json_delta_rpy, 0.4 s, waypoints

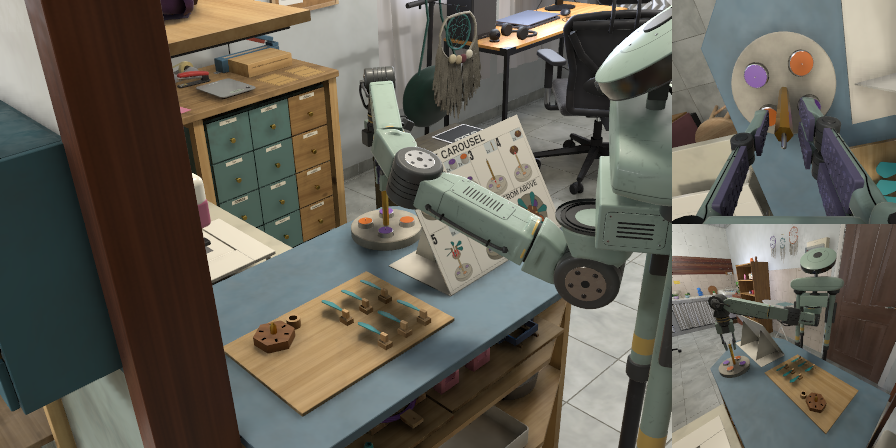R 707 -397 152, 0 0 -100, -69 72 0, 30. Base. Camera 271 1162 883, 31 -83 -46, -95 -31 -7

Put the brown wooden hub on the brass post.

{"arm": {"position": {"x": 0.0, "y": 0.0, "z": 4.0}, "rotation": {"roll": 0.1, "pitch": 0.0, "yaw": 48.8}}, "base": {"forward": -0.1, "left": 0.0, "turn_left": 0.0}}
